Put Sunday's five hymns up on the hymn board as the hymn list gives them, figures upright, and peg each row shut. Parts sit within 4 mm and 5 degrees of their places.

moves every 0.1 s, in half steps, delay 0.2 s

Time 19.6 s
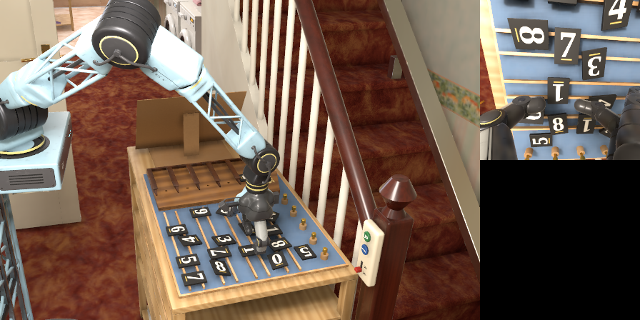C528 R515725555498600507470493595048t500464658i530622659m500535661r470625657e445571516

hold
R501514502
R503528503
R503534503
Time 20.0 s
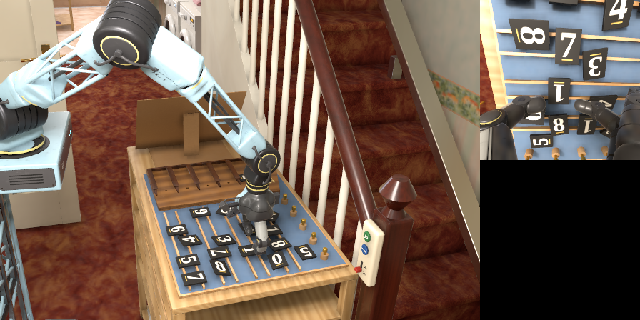C528 R514725555498600507470493595048t500464658i530622659m500535661r470625657e445571517

R501528502
R499518498
R499510498
R500504500
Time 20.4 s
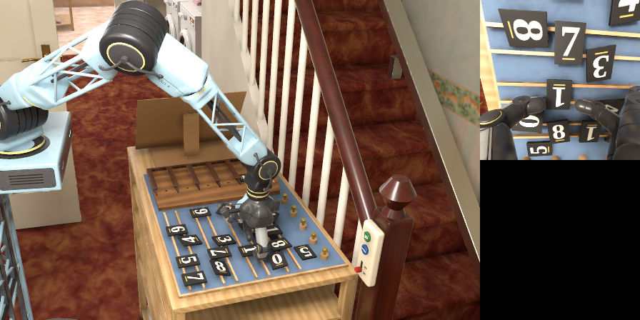C528 R515731555497600507470493595048t500464658i530622659m500535661r470625657e448575517

hold
Rm500499499
Rt500502500i500502498m500497499
Rt500504500m500495500
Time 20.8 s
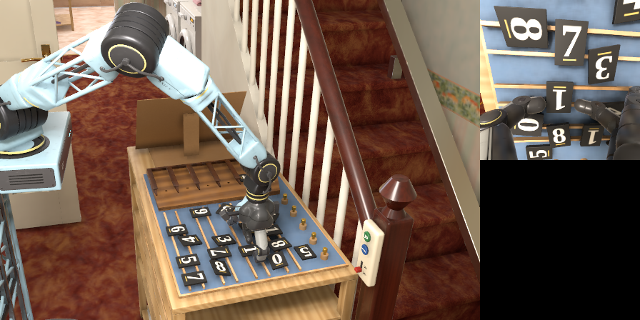C528 R515732555498600507470493595047t500464658i530622659m500534661r470625657e448575517

Rm500495500
Ri500503497m500495500
Rt500505500m500495500
Rt500505500m500495500
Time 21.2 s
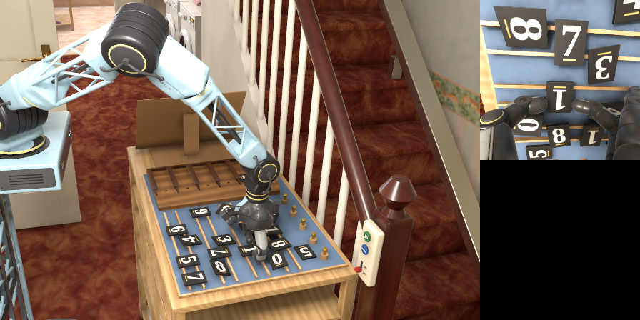C528 R515732555498600507470493595040t500467658i530621660m500530660r470625657e448575517

Rt500501500m500499500
Rt500502499i500502498m500496498r500498502
R500502500t500502498i500499501m500494497r500495504
Rt500503498i500497502r500493506
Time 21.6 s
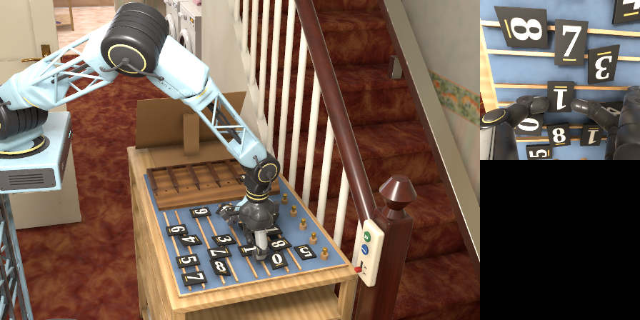C528 R515732555498600507470493595037t500469658i530621660m500529661r470624657e448575517

Ri500497502r500494505
Rt500504499i500496503m500493498r500492506
Ri500492506m500492497r500492506
Rt500505499m500491497r500492506
